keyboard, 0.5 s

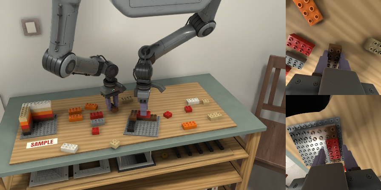R -2 718 1089, 0 100 0, 12 0 99, 47. L -165 742 1165, 0 100 0, 80 0 60, 31. Base. Camera 787, -1 50 86, 100 1 0

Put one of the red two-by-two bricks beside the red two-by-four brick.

R> d82 r14 w19 q35 L> d48 r42 s69 e20 x31
